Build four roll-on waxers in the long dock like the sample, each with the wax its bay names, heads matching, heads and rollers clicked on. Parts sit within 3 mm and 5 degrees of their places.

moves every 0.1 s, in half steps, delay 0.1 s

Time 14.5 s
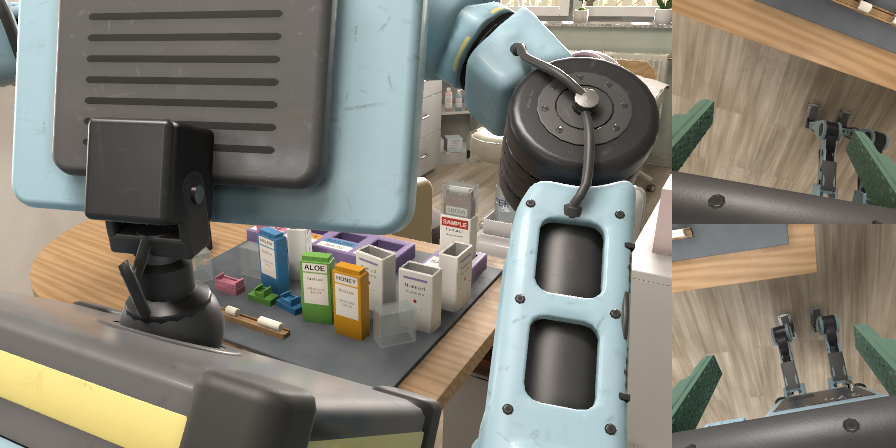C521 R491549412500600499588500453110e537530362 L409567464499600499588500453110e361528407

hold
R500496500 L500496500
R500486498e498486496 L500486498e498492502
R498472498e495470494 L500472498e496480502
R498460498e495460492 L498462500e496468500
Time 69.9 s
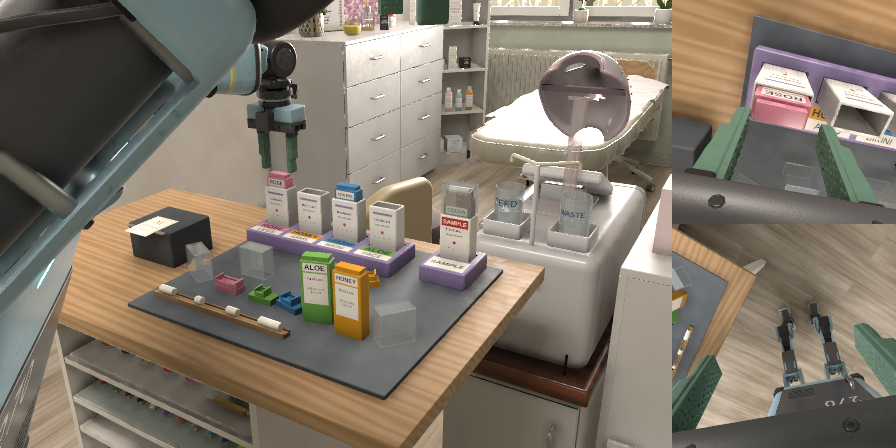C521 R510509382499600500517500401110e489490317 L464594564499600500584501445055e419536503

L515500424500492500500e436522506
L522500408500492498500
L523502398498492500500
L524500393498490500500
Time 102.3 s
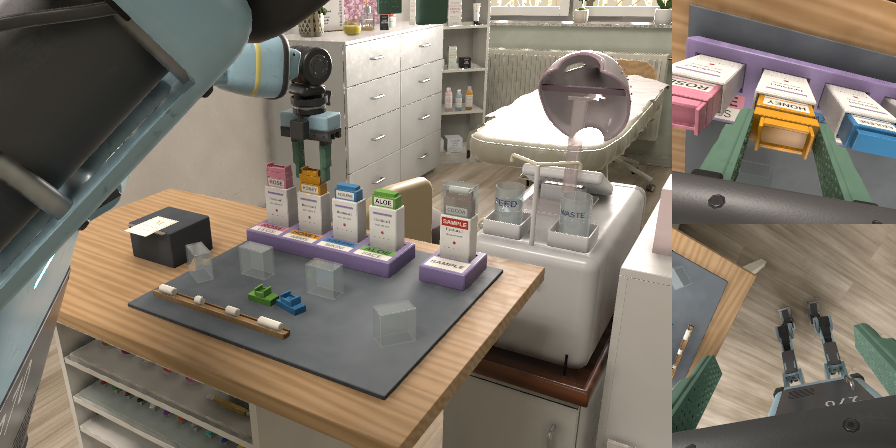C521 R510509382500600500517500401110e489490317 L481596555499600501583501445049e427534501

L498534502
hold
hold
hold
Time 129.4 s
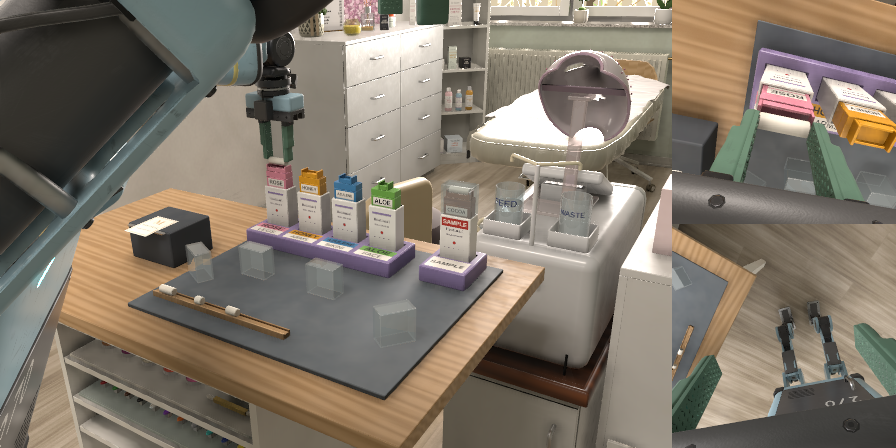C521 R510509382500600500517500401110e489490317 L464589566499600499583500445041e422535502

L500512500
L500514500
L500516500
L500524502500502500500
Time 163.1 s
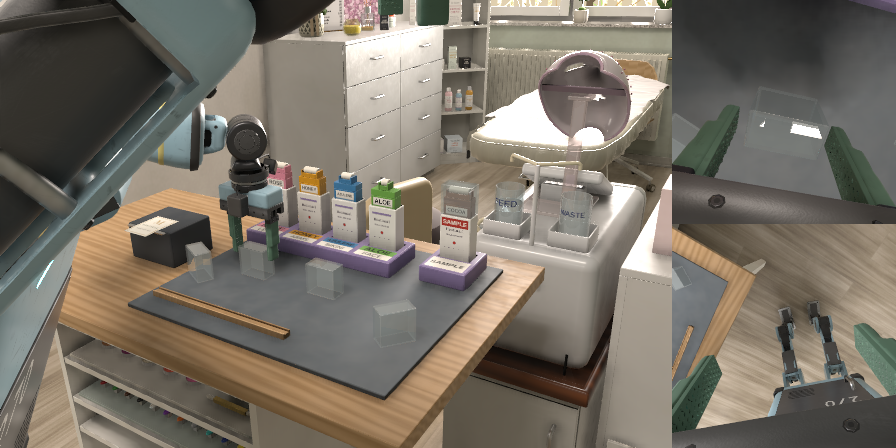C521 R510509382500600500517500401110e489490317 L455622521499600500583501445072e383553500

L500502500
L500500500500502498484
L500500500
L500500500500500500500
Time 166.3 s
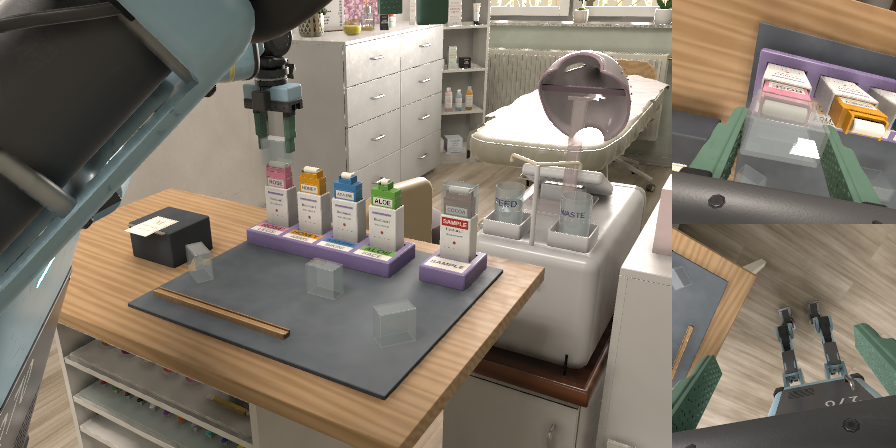C521 R510509382500600500517500401110e489490317 L463587566500600501583500445058e419537503

L502552500
L500532500
L500514500
hold
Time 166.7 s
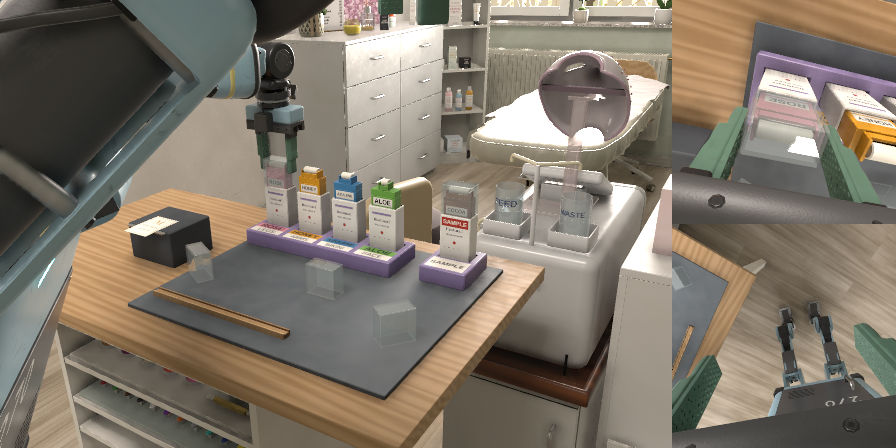C521 R510509382500600500517500401110e489490317 L463595566500600501583500445058e419540503

hold
hold
L500502500500500500508
hold
hold
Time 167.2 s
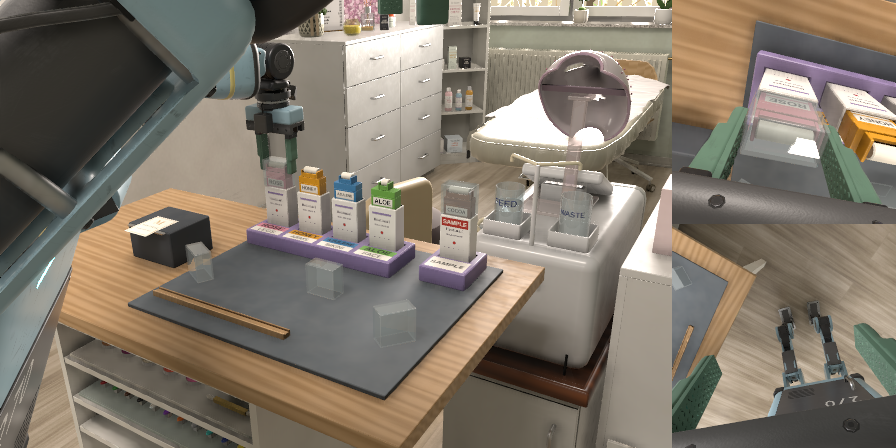C521 R510509382500600500517500401110e489490317 L463595566500600501583500445065e419540503

hold
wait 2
L500482502
L500466502
L502462500
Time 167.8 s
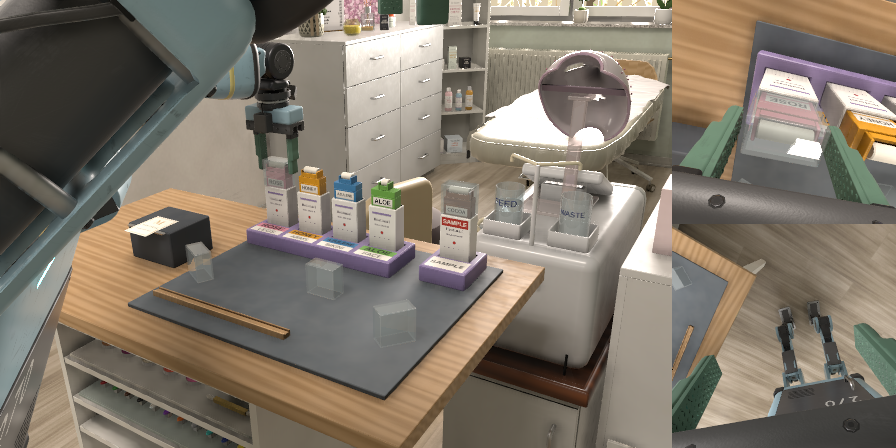C521 R510509382500600500517500401110e489490317 L463594566500600501583500445066e419539503

L502466496500500500506
L503480488
L508494473
L516500450
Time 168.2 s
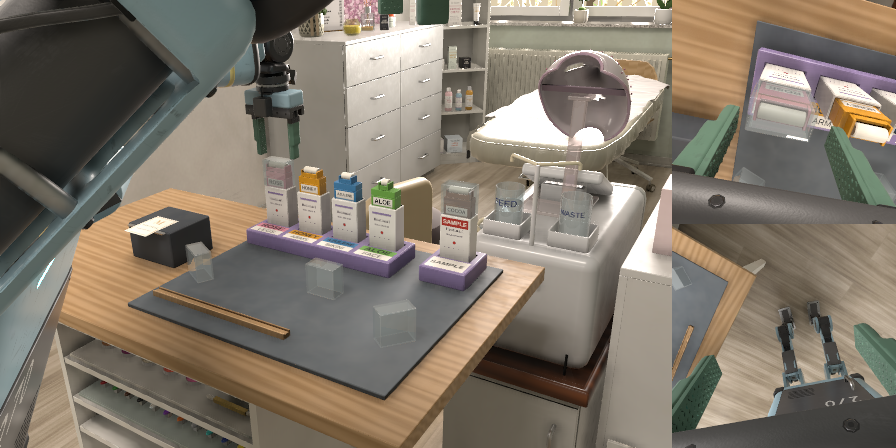C521 R510509382500600500517500401110e489490317 L464587564500600501583500445072e416538503

L524500430
L528500413
L533500403498500500500
L535502398
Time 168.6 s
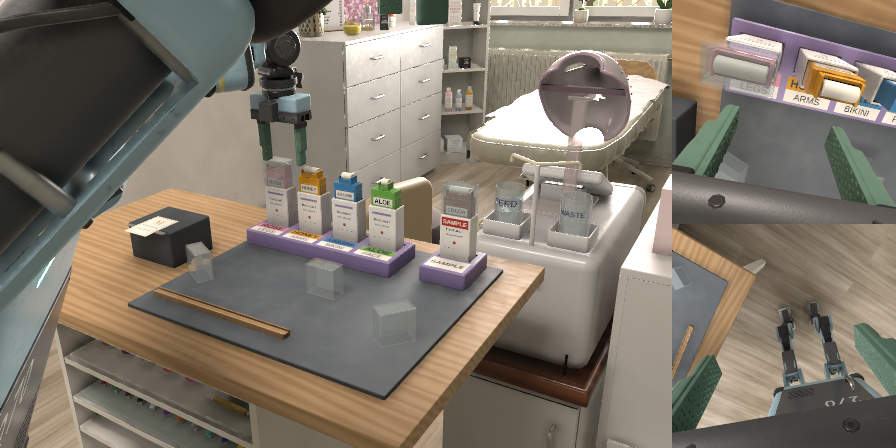C521 R510509382500600500517500401110e489490317 L470587548500600501583501445072e406541504

L535504396
L533516399
L532534405
L530554413
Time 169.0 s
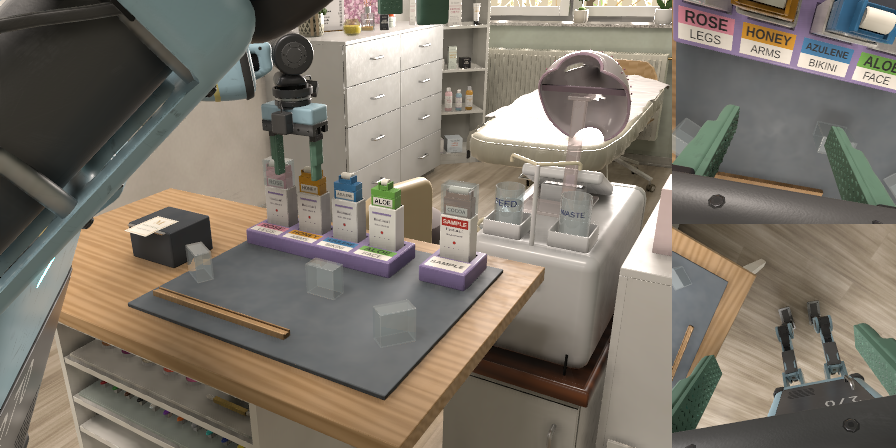C521 R510509382500600500517500401110e489490317 L477589526500600501583501445072e404542504

L527570421
L525576425
L526576427498500500500
L520566438
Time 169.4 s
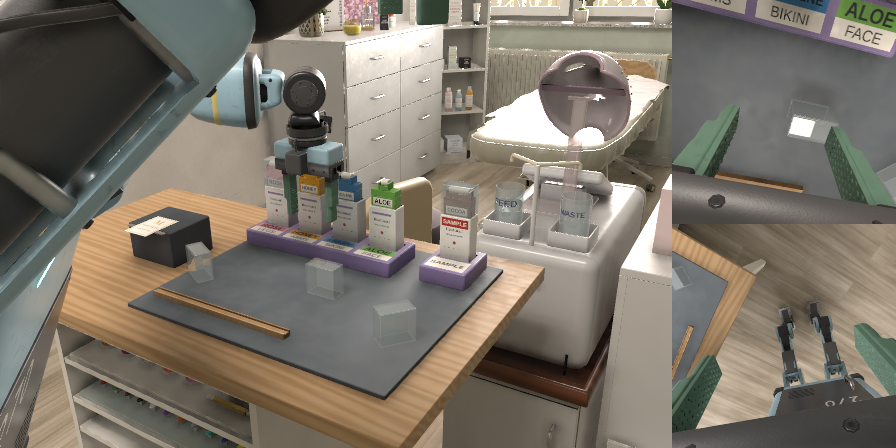C521 R510509382500600500517500401110e489490317 L483604509500600501583501445072e408542504

L516550454
L510528473
L503510490
hold
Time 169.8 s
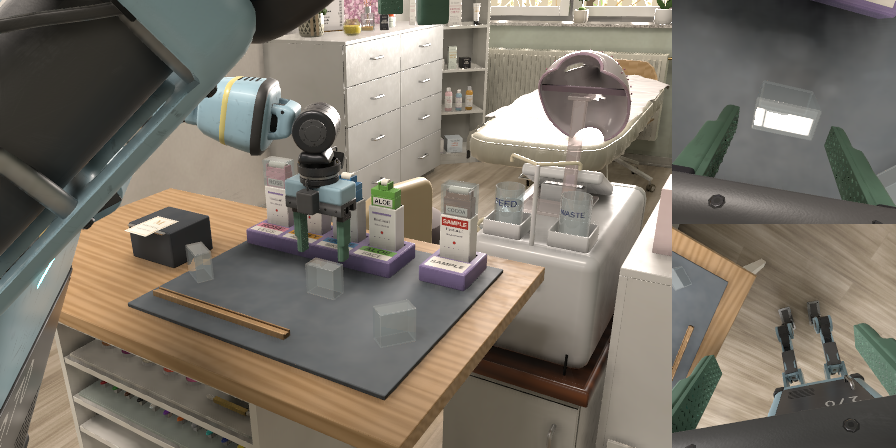C521 R510509382500600500517500401110e489490317 L486613500499600501583501445072e412542504

hold
hold
hold
L500532500
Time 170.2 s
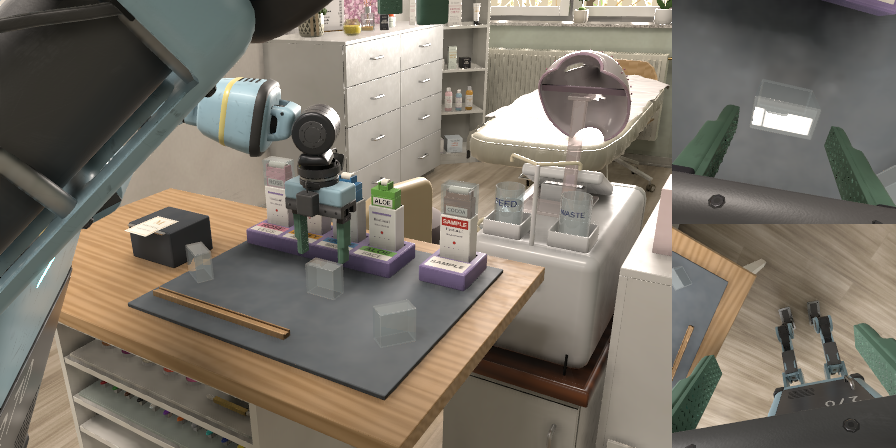C521 R510509382500600500517500401110e489490317 L486613500500600500583500445072e412542504

L502560500
L500550502500502502500
L500522502
L500506500
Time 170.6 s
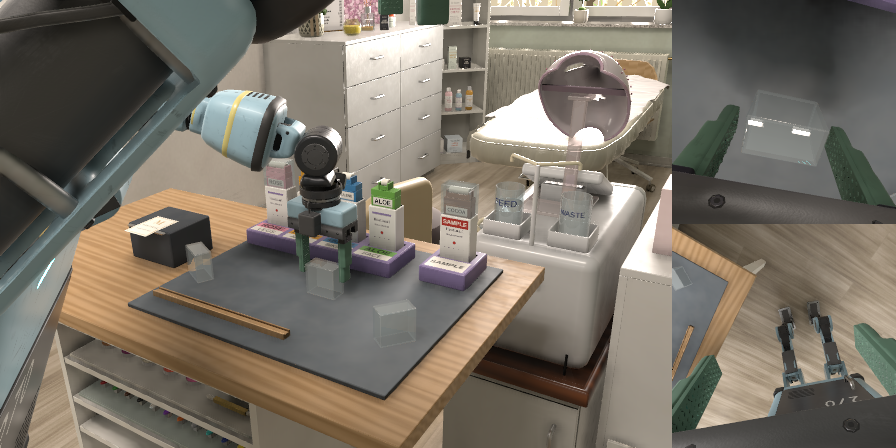C521 R510509382500600500517500401110e489490317 L486623501499600500583501444072e415542504

hold
hold
L500500500500500500484
hold
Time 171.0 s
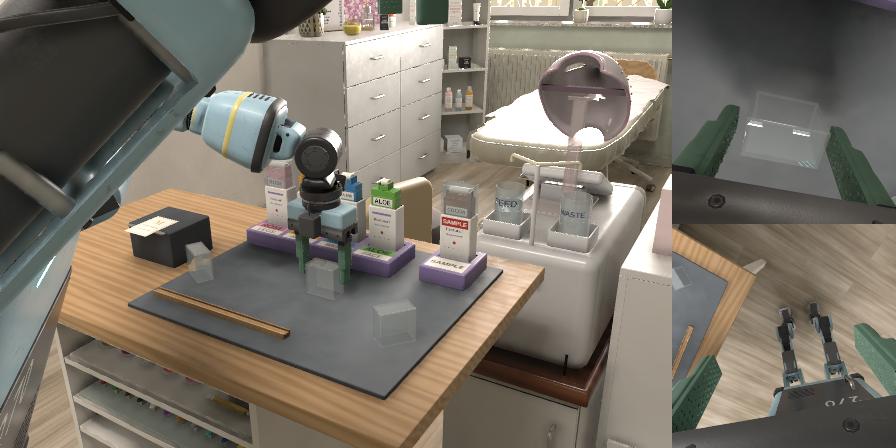C521 R510509382500600500517500401110e489490317 L486623500499600500583501444062e415542504

hold
hold
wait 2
L500484500
L500462502
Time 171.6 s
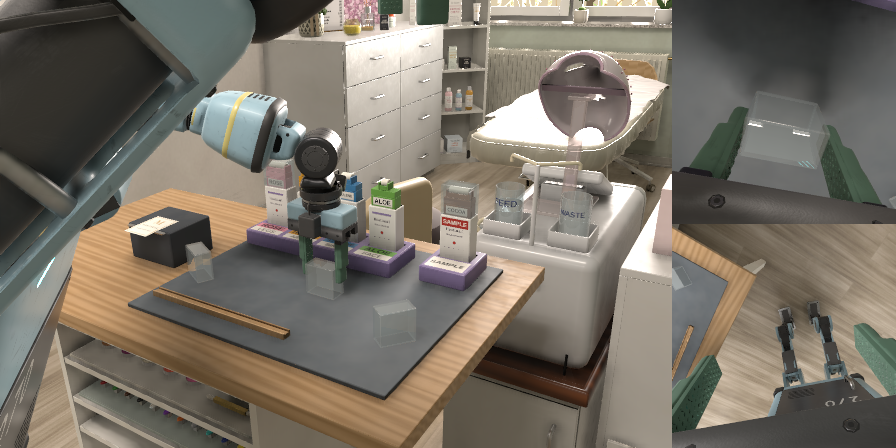C521 R510509382500600500517500401110e489490317 L486622500499600500583501444058e414542504

L499434512
L498416526
L496412547
L494416563
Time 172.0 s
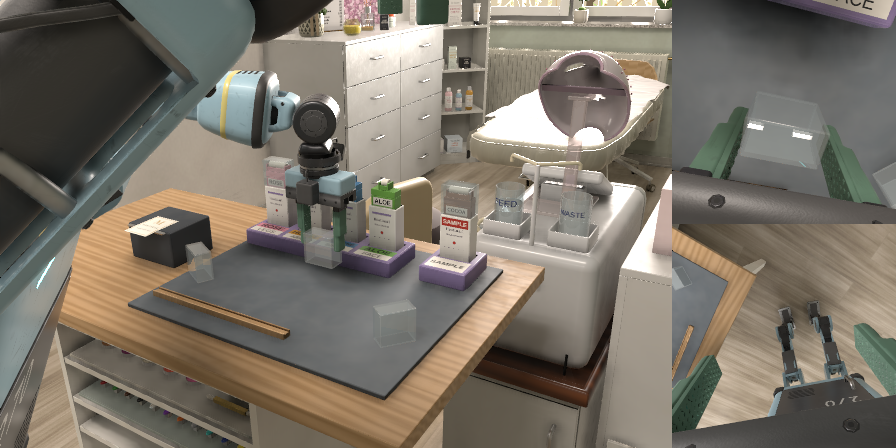C521 R510509382500600500517500401110e489490317 L486605506499600500583501444058e410541504

L492422571
L493424575500500500500
L493428577
L493432581
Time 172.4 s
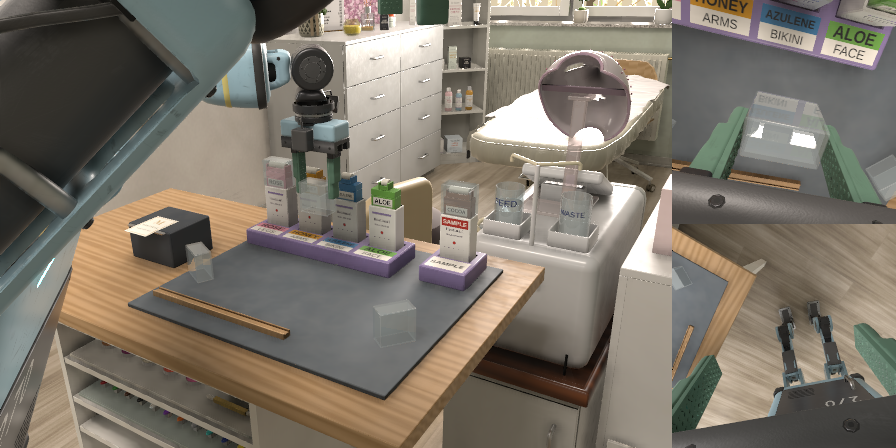C521 R510509382500600500517500401110e489490317 L484588523499600500583500444058e410538504

L494446589
L493466597e538480497
L491484599e546486494
L491498595
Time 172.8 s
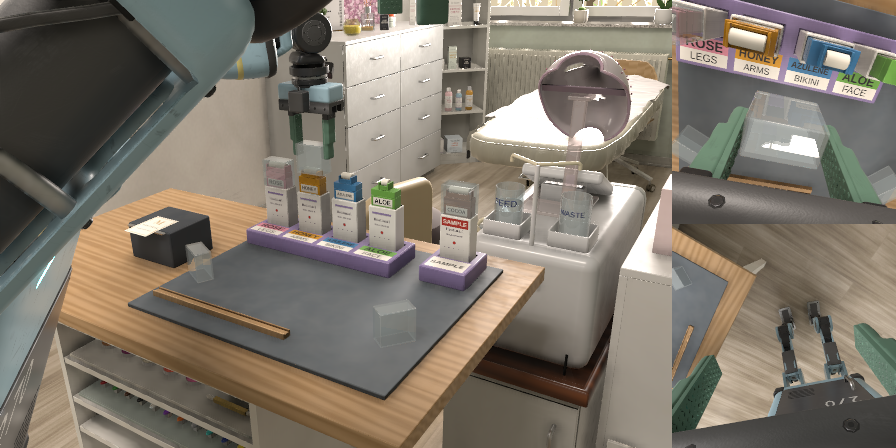C521 R510509382500600500517500401110e489490317 L482579543499600499583500444058e418534503

L495500575
L497500551
L498502526
hold
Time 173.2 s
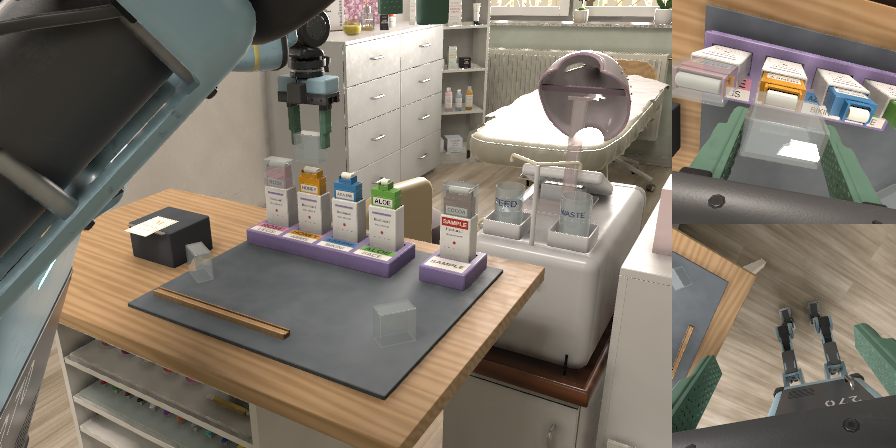C521 R510509382500600500517500401110e489490317 L481579555499600499583500444058e427532501

L500502502
hold
hold
L500508500
L500516500
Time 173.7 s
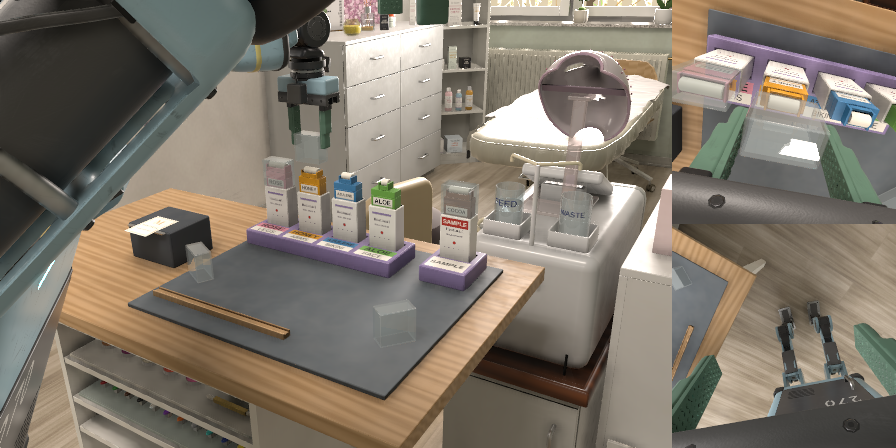C521 R510509382500600500517500401110e489490317 L481579555499600500583501444058e428532501

L500522500
L500526500
L500542500
L500558500
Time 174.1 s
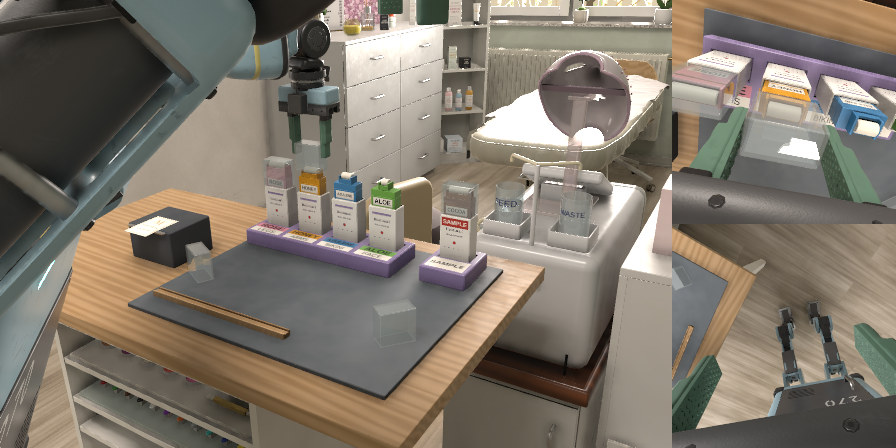C521 R510509382500600500517500401110e489490317 L481585555499600500583501444058e427533501

L500552502
L500534500
L500516500
L500506500
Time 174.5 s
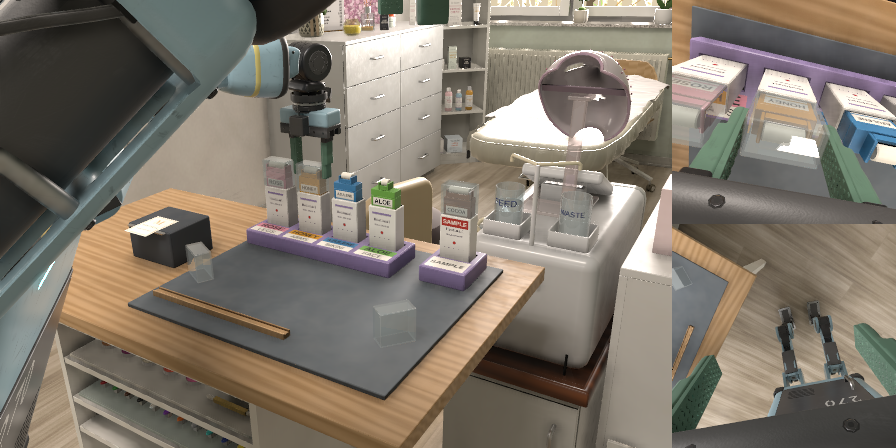C521 R510509382500600500517500401110e489490317 L481595555499600500583501444058e426537502

hold
hold
L500502500500498500508
hold
hold
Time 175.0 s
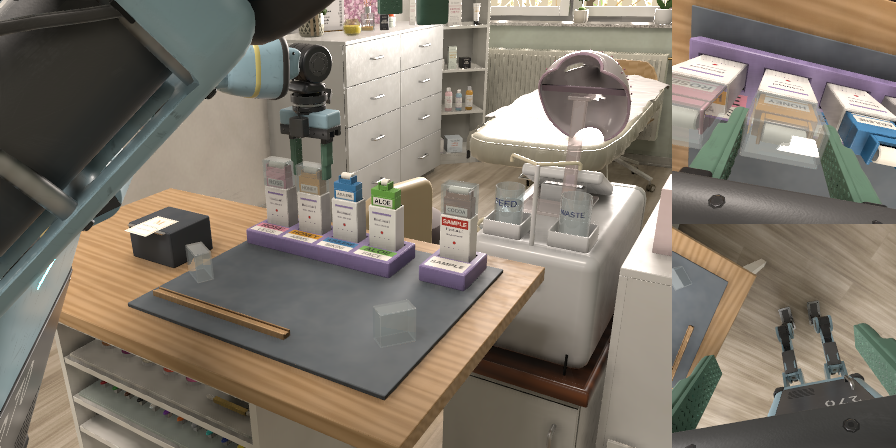C521 R510509382500600500517500401110e489490317 L481595555499600500583501445065e426537502

hold
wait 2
L500484500
L500466500
L500460500
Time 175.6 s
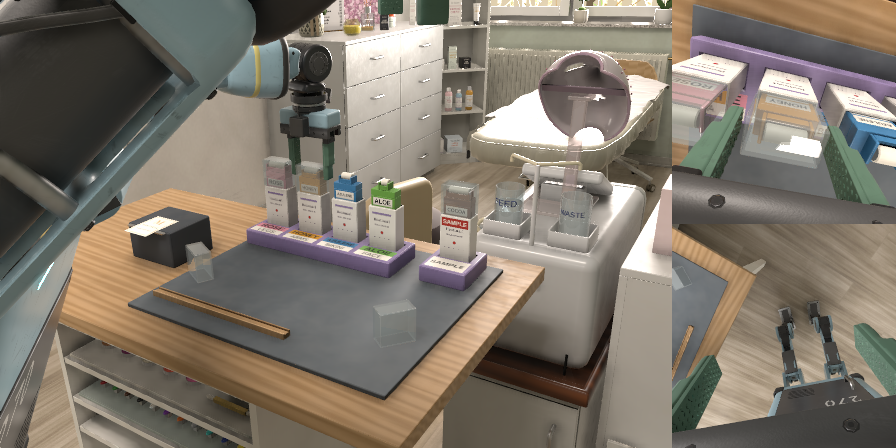C521 R510509382500600500517500401110e489490317 L481593555499600500584501445066e426536501

L498466498500502500500
L489480493500504500500
L474494484500506500500
L451500470500512500500
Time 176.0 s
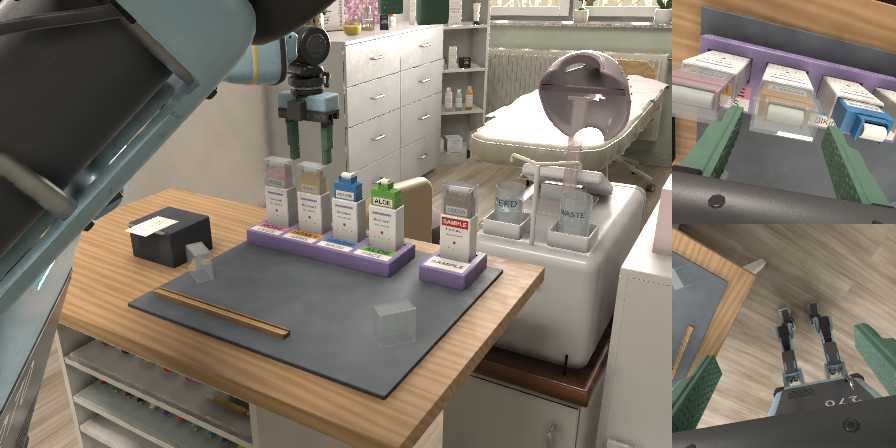C521 R510509382499600500517500401110e489490317 L479587554499600500582501443066e421535502

L432500458500518500500
L417500447500522500500
L410500442498524500500
L408502442498526500500e400572485
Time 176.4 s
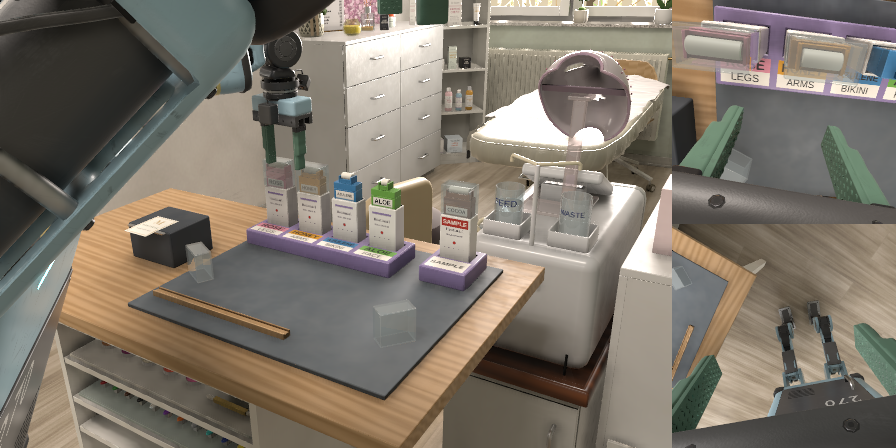C521 R510509382499600500517500401110e489490317 L464587544499600501573501432066e397547503

L406506442498526500500e407562476
L409522444498524502500e415560470
L417542447498522502500e414544464
L423560453498520502500e410516460
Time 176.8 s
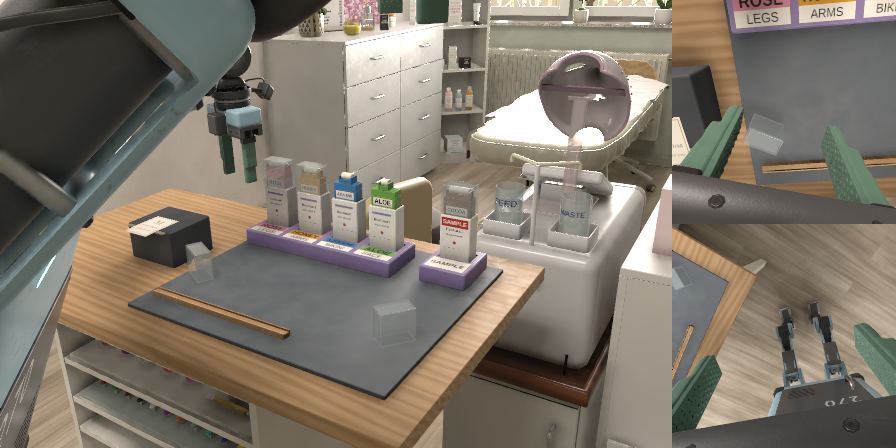C521 R510509382499600500517500401110e489490317 L445590531500600500559500420066e377560496

L430568456498518500500e414500458
L445562465500514500500e434506462
L459548474500512500500e457514470
L477528486e476508482
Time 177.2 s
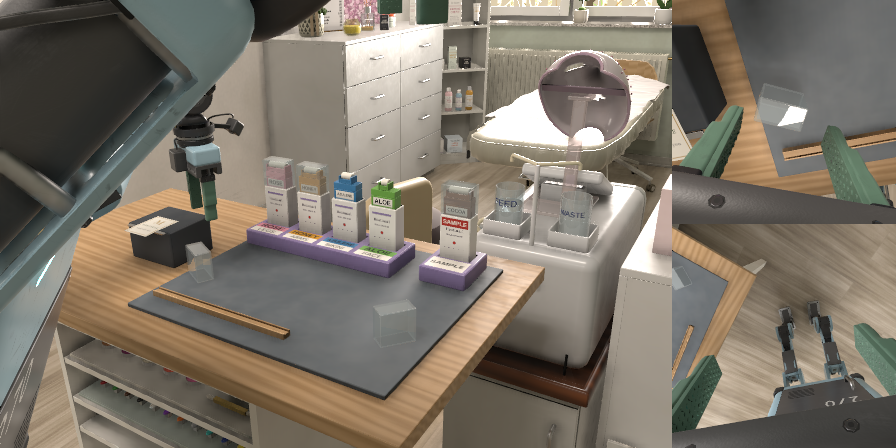C521 R510509382500600500517500401110e489490317 L431604522500600500549500413066e362562488

hold
hold
L500502500
L500502500
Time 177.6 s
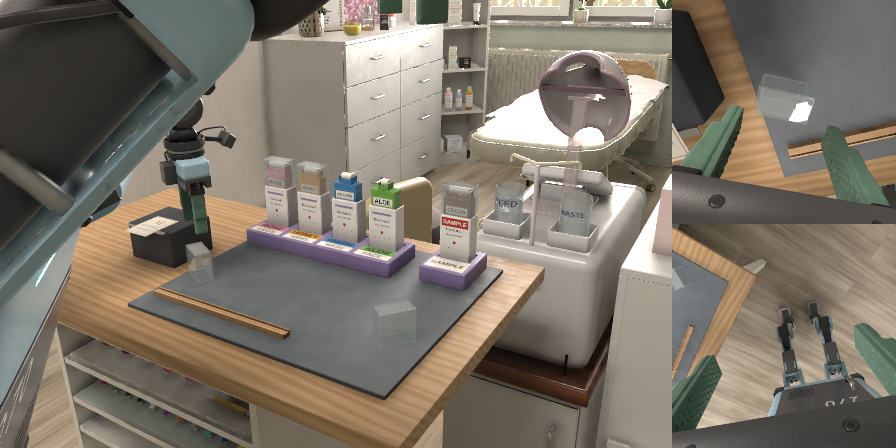C521 R510509382500600500517500401110e489490317 L429606521500600500547500412066e361562487

L500528500
L498562500
L498574500498500500500
L500564500
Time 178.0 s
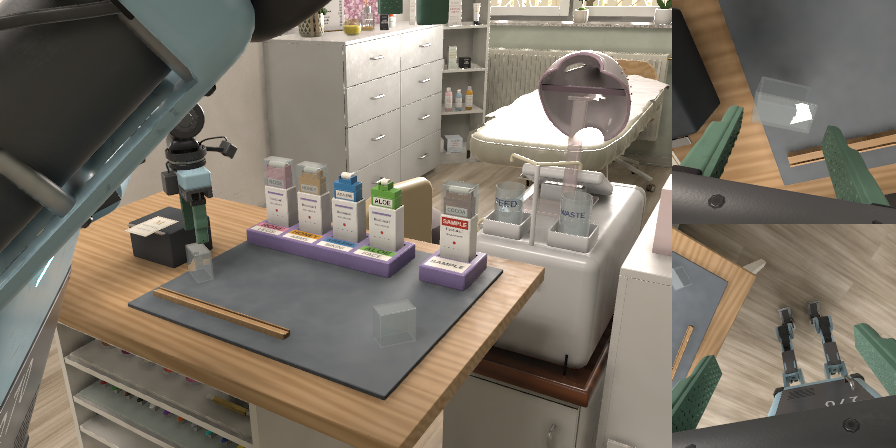C521 R510509382500600500517500401110e489490317 L429613521500600500547500412066e361563486

L500542500
L500520500
L500508500
hold
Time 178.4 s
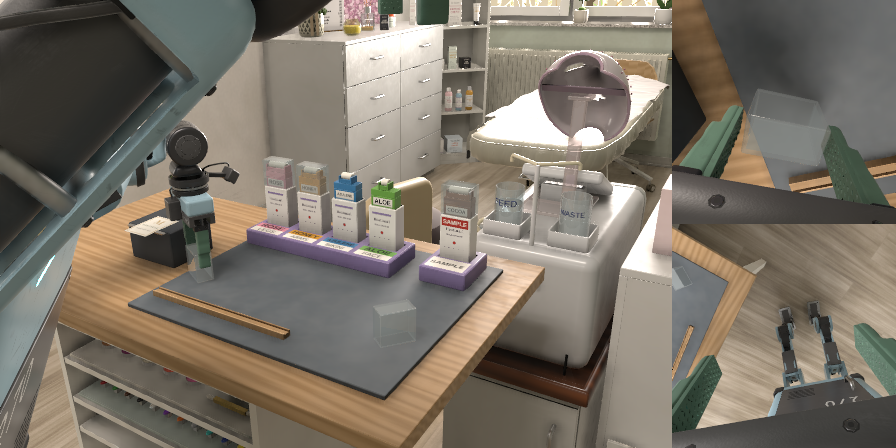C521 R510509382500600500517500401110e489490317 L429623521500600499547499412066e361565486

hold
L500498500500500500490
hold
hold
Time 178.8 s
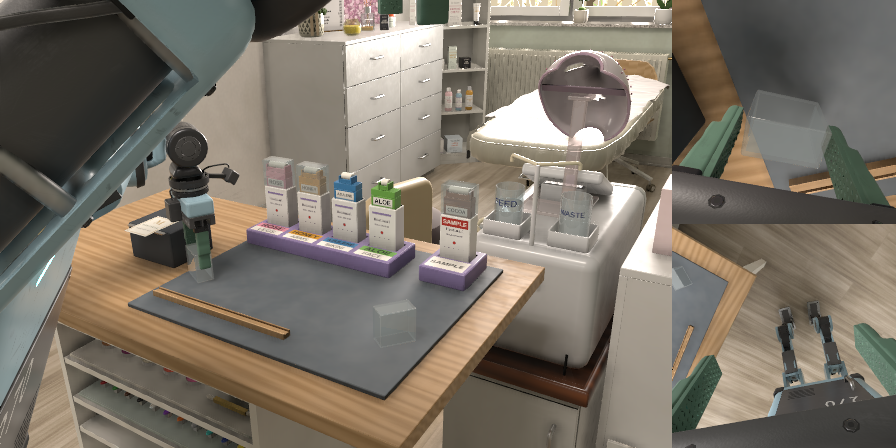C521 R510509382500600500517500401110e489490317 L429623521500600499547499412058e361565486

hold
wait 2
L500484500
L502464500
L506436499
